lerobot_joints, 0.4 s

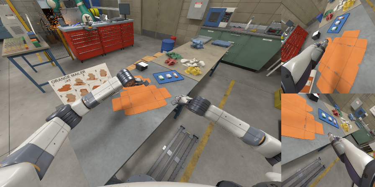R joints 26 59 -39 126 24 -82 65, 497 -294 935, 6 -3 -100, 96 -25 7, 28, tips 55 104 74, 26 141 101, 5 153 102, -17 145 97, -40 123 85. L joints 61 18 -60 93 35 -77 41, 625 -3 997, 6 -4 -100, -94 34 -7, 29, tips 56 -104 74, 26 -141 101, 4 -154 102, -18 -145 97, -39 -121 88. Torso joints 745. Base. Head -2 45. Camera 132 -3 1459, 71 -3 -70, -4 -100 0
{"right_j1.pos": 25.6, "right_j2.pos": 58.9, "right_j3.pos": -38.9, "right_j4.pos": 125.7, "right_j5.pos": 24.4, "right_j6.pos": -81.6, "right_j7.pos": 64.9, "right_grip.pos": 29, "right_thumb_x.pos": 55.3, "right_thumb_y.pos": 103.8, "right_thumb_z.pos": 74.1, "right_index_x.pos": 26.2, "right_index_y.pos": 140.6, "right_index_z.pos": 100.6, "right_middle_x.pos": 4.7, "right_middle_y.pos": 153.1, "right_middle_z.pos": 102.3, "right_ring_x.pos": -17.4, "right_ring_y.pos": 145.0, "right_ring_z.pos": 97.3, "right_little_x.pos": -39.7, "right_little_y.pos": 123.3, "right_little_z.pos": 84.7, "left_j1.pos": 60.5, "left_j2.pos": 18.4, "left_j3.pos": -60.4, "left_j4.pos": 92.5, "left_j5.pos": 35.0, "left_j6.pos": -76.6, "left_j7.pos": 41.0, "left_grip.pos": 30, "left_thumb_x.pos": 55.6, "left_thumb_y.pos": -103.6, "left_thumb_z.pos": 74.3, "left_index_x.pos": 26.2, "left_index_y.pos": -140.6, "left_index_z.pos": 100.6, "left_middle_x.pos": 4.5, "left_middle_y.pos": -153.6, "left_middle_z.pos": 101.6, "left_ring_x.pos": -17.9, "left_ring_y.pos": -144.6, "left_ring_z.pos": 97.0, "left_little_x.pos": -39.3, "left_little_y.pos": -121.1, "left_little_z.pos": 87.6, "t1.pos": 744.6, "forward.pos": 0.0, "left.pos": 0.0, "turn_left.pos": 0.0, "pan.pos": -2.5, "tilt.pos": 44.8}

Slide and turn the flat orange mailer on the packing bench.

{"right_j1.pos": 33.0, "right_j2.pos": 39.3, "right_j3.pos": -46.2, "right_j4.pos": 109.7, "right_j5.pos": 11.3, "right_j6.pos": -85.4, "right_j7.pos": 65.4, "right_grip.pos": 29, "right_thumb_x.pos": 55.3, "right_thumb_y.pos": 103.8, "right_thumb_z.pos": 74.1, "right_index_x.pos": 26.4, "right_index_y.pos": 143.8, "right_index_z.pos": 96.4, "right_middle_x.pos": 4.8, "right_middle_y.pos": 152.7, "right_middle_z.pos": 101.8, "right_ring_x.pos": -17.4, "right_ring_y.pos": 145.2, "right_ring_z.pos": 97.1, "right_little_x.pos": -39.7, "right_little_y.pos": 123.3, "right_little_z.pos": 84.7, "left_j1.pos": 54.3, "left_j2.pos": 25.1, "left_j3.pos": -60.7, "left_j4.pos": 92.1, "left_j5.pos": 37.5, "left_j6.pos": -63.4, "left_j7.pos": 31.0, "left_grip.pos": 29, "left_thumb_x.pos": 55.6, "left_thumb_y.pos": -103.5, "left_thumb_z.pos": 74.3, "left_index_x.pos": 26.4, "left_index_y.pos": -143.7, "left_index_z.pos": 96.5, "left_middle_x.pos": 4.5, "left_middle_y.pos": -153.5, "left_middle_z.pos": 101.7, "left_ring_x.pos": -17.9, "left_ring_y.pos": -144.6, "left_ring_z.pos": 97.0, "left_little_x.pos": -39.6, "left_little_y.pos": -123.0, "left_little_z.pos": 85.0, "t1.pos": 744.6, "forward.pos": 0.0, "left.pos": 0.0, "turn_left.pos": 0.0, "pan.pos": -2.5, "tilt.pos": 44.8}
